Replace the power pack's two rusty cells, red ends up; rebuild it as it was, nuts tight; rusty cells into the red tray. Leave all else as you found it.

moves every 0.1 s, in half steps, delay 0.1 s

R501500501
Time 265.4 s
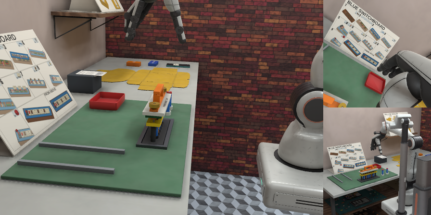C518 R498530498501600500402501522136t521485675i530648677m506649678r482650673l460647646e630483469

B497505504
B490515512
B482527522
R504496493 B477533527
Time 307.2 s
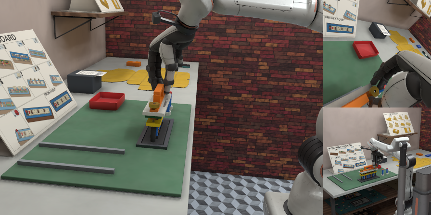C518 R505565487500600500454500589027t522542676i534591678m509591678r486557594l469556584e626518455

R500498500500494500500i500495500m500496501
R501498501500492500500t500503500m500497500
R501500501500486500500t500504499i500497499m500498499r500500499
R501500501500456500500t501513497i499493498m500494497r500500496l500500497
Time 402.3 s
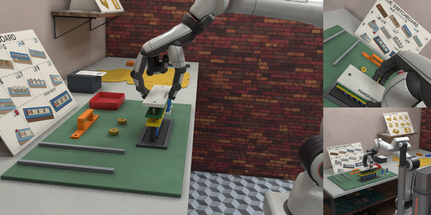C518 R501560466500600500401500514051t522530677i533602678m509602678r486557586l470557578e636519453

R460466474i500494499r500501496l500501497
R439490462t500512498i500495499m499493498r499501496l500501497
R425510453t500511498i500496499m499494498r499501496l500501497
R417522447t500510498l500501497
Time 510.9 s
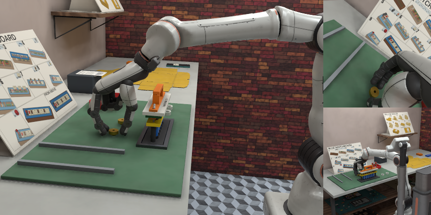C518 R471590460501600500401501513032t521540677i534593678m509593678r486557594l469555584e608519456

Ri500494500m500494500
R501506501t501507498i499497499m500498499
Rt501513497i499495498m500495498r500501497l501501498
R500504503t500506499i500499500m500499500r500500501l501500500
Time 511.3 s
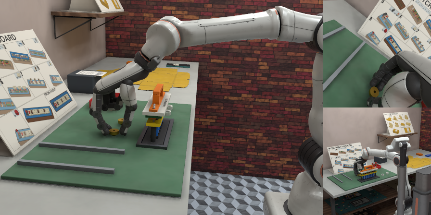C518 R472590460501600500401501513023t521542677i533586678m509586678r486557594l469555584e608519456

R499488501501498501500t500505499i500499500m500499500r500500501
R500470500500494503500t501510497i499496499m499496498r500500498l500500498
R503442500500484503500t501512497i499493498m499494497r500500496l501500496
R504422501501474501500t501509498i499494498r500500496l501501496
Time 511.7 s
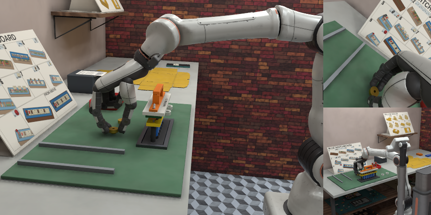C518 R472586460500600500400500510019t521545676i533586678m509586678r486557592l470556583e609519456

R507418499500470500500t501510497i499494498r500500496l501501496
R508422497499466499500r500500496
R511426497499466499500t501510498m500496499r500501496l500501497
R516432496499466501500m500495499r500501496l500501497
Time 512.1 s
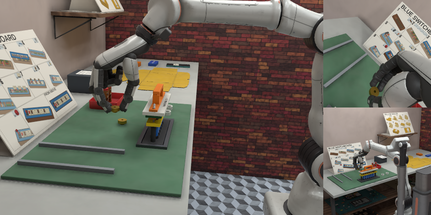C518 R473569460500600501401500486019t521545676i533585678m508585677r486557587l470557578e606519457

R523434492499464501500t501512497i499494498m500495498r499501496l500501497
R527440487499466499500t501511497r499501496l500501497
R535450485499466499500t500508498i500496499m500497499l500501497
R547460479499466499500t500507498i500497499r500502498
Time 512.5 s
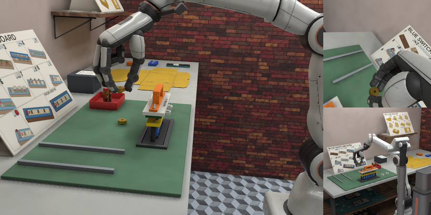C518 R477556457499600500408500461019t521545677i533585678m509585677r486558582l469558574e605519458

R557476475499466499500t500506498l500501499
R564492470500466497500t500505499m500497499r500502499
R571506469500466497500r499501501l501500501
R569514468499468499500t501507498i499496499m500496498r499501500l501499501
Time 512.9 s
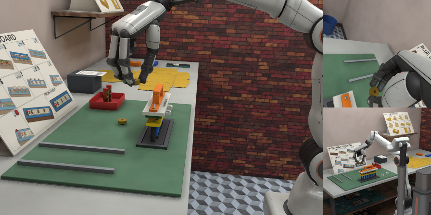C518 R490552451499600501422500438020t521544677i534585678m509586678r486560580l469560572e612518457

R551522477499478499500t501508498
R530524487499486496500t501507498
R514518494499492496500t500508498l500500499
Rr500501499
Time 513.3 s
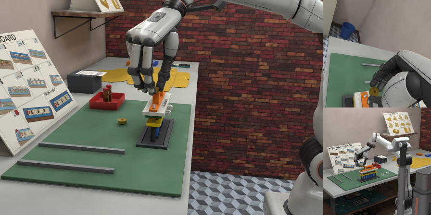C518 R499556447499600500432500426019t521544677i534585678m509585677r485560581l469559573e617518456

Rt501509498l500501499
Rr500501499
hold
R500500503i499495499
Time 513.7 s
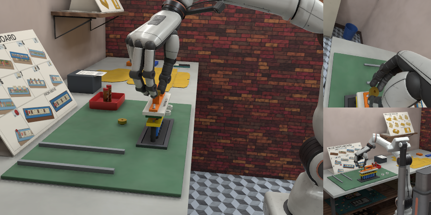C518 R499557446500600500433500426019t521545677i534585678m509585677r486561580l468560572e616518456

R500504503500502497500
R501514501
R500524500t500507499i499496499
R500524500m500497499
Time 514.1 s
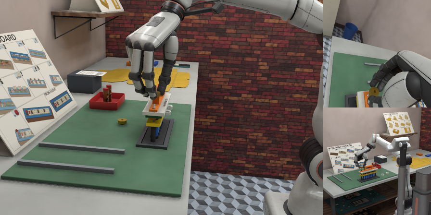C518 R499559447501600500432501427019t521544677i534585678m509585677r486561580l468560572e616518456

R503520500t500506499i500497499
R503514500t501505498i500498499m500498499r500499501l501499502
R501514501t501504498m500499499r500498503l501498503
Rt500503499i499499499r500498504l501498504
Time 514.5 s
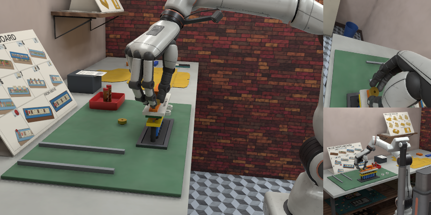C518 R499564446501600500432501427020t521544677i534585678m509586678r486561581l469559573e617518456

R501502501t500504499i499497499m500498499r500499504l501499504
Rt501509499i499495499m500496499l501500502
Rt501514497i499493498m500493498r500500499l501500499
Rt501515496i499492498r500501496l501501497
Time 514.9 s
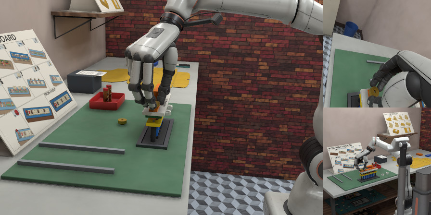C518 R499564447501600500432501427019t521545677i533585678m509585677r486559585l469557577e617518456

R501500501500502500500t501512497i499494498m499494498
R501500501500504500500t501509498i499495499m499496499r500501497l500501498
R501500501500506500500t501506498i499496499m500497499r500501498l500501498
R501500501501510501500t501505499i499497499l500501499
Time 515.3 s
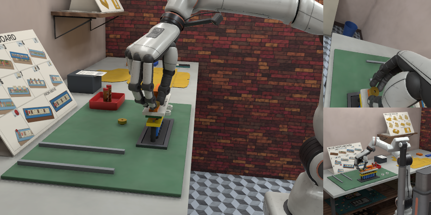C518 R499564447501600500430501428019t521545677i534585678m509586678r486560581l469559574e618518456

R501500501501532501500t500504499i500498499m500498499r500500501l501500501
R501498501500554500500t500503499r500499503l501499503
R501498501500564500500
R501500501500564503500t501505499i499497499m500497499r500499502
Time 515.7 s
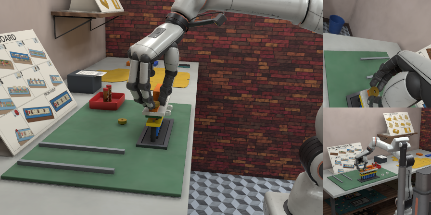C518 R499564447502600500413501451020t521544677i534585678m509586678r486560583l469558575e627518455

R503500500501562501500t501508498i499496499m500495498r499500500
R503498500501560501500t502511498i499495499m500494498r499501498l500500499
R501500501501560501500r500501497l500501498
R503500500501560501500t502509498r500501497l500501497
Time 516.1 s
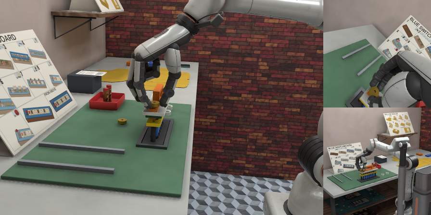C518 R499564447501600499400501497019t521545677i534585678m509586678r485560583l469558575e634518456

R501500499501560499500t501507498i499496498m499496498
R500500500501566499500t501505499i499497499m499497499
R500500500501572499500t501504499l501500501
R500498500503578500500t501505499m500496499r500499501l501499502
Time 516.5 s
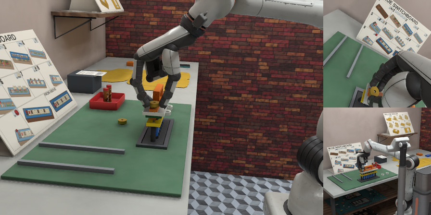C518 R499564446500600498414501551020t521544677i534585678m509586678r486561580l469559573e630518457

R500500500503556500500i499496499
R500500500501522499500m500497499r500500501
Rt501505499i500498499
Rt501504499m500498499r500500501l501500501
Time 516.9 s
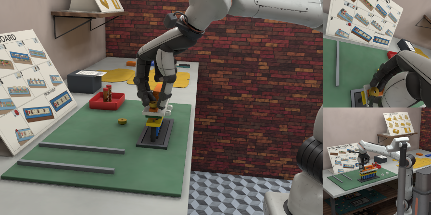C518 R499564446499600499429500571020t521544677i533585678m509585678r486560582l469558574e625518456

Rr500499502l501500502
Rr500499502l501499502
Rt501503499i500499500m500498499r500500501l500500501
R501500501500494500500t500501500m500499500r500501499l500500499
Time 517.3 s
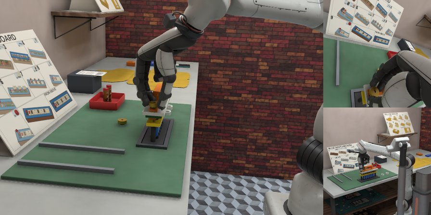C518 R499564446500600500429500570020t521544677i534585678m509586678r486559584l469557576e624518456

R501502501500480500500t500499500i500501500m500501500r500501498
R501502501500452500500t500498500i500502500m500502500
R501500501500428500500t500498500i500502500m500503500
R501496501499426501500t500497500i500503500m500503500
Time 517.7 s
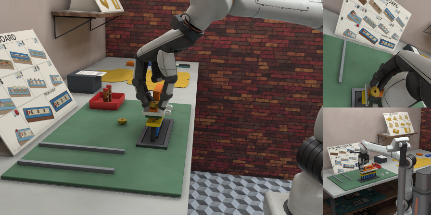C518 R499565446502600500410501543024t521542677i534587678m509587678r486560583l469558575e630518457

R501496501499432501500m500503500
R503498503499436501500t500499500i500503500m500503500r500498503l500499502
R503498503497438503500t500501500r500497505l501498505
R500498503497438503500r500499504l500499505
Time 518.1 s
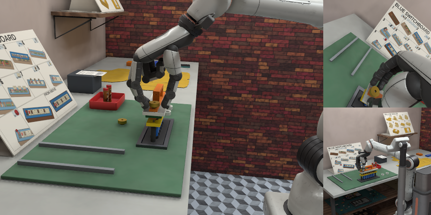C518 R499565446502600501400502500029t521540677i534590678m509591678r486559584l469557576e633518455

R500496503497440503500r500500503l500500504
R501496501499438501500i500501500r500500503l500501504
R501498501499436501500l501500502
R499500501497436500500r500500503l501500502
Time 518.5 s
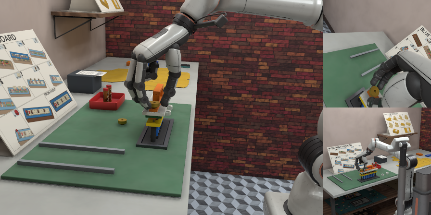C518 R499565447501600501414501449029t521541677i534591678m509592678r486558590l469557582e626518455

R499500501499440499500r500500503
R501500501499462499500l501499502
R501498501r500499502
hold
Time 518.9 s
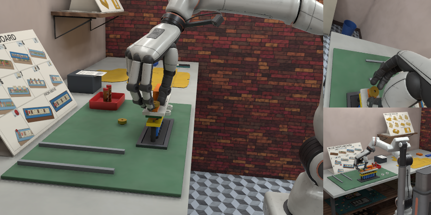C518 R499565447501600500432501427029t521541677i534592678m509592678r486558593l470556584e618518456

hold
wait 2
R503500500t500506500i500496500m500495500
R503500500500502500500
R503500500500506500500i500495500
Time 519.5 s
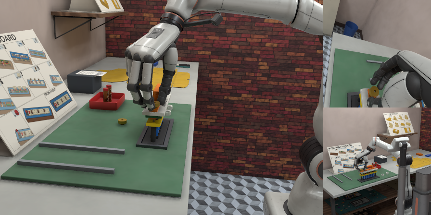C518 R499565447501600500431501427022t521544677i534589678m509588678r486557593l470555585e618518456

R503498500500512500500t501503499i499500500m500500499
R501498499501532501500t501508497i499499499m500498498r499501497l500501497
R501498499500554503500t502511497i499497499m500496498r500500496l501500496
R501498499500564503500t502513496i499496498m500495498r500500496l501501496
